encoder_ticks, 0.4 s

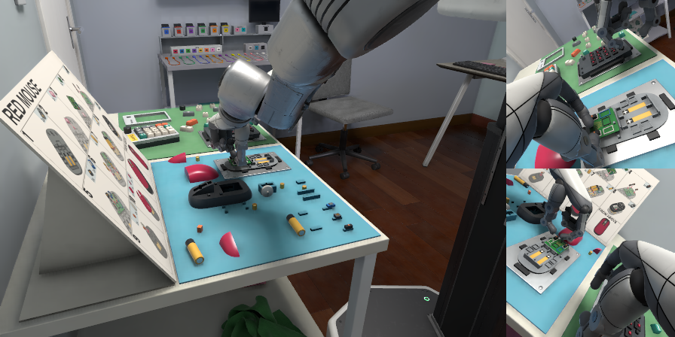R joints 10 53 -55 125 7 -46 47, 476 -174 58, 11 12 -99, 85 50 16, 21, tips 15 25 122, 17 77 124, 7 47 81, -11 43 72. L joints 61 39 -101 100 26 -20 53, 542 -13 29, -5 -13 -99, -48 88 -9, 2, tips 17 -37 122, 19 -64 124, 7 -46 79, -11 -44 71. Torso joints 847. Base. Camera 495 720 363, 1 -90 -44, -100 -1 0
2166,2649,1428,3475,2130,1523,2583,21,15,25,122,17,77,124,7,47,81,-11,43,72,2736,2492,902,3191,2342,1822,2653,2,17,-37,122,19,-64,124,7,-46,79,-11,-44,71,847,0,0,2048

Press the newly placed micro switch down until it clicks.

2166,2649,1427,3475,2130,1523,2583,20,16,25,122,17,77,124,7,47,81,-12,43,71,2741,2496,902,3200,2345,1818,2655,2,17,-37,122,18,-64,123,7,-47,79,-11,-44,71,847,0,0,2048
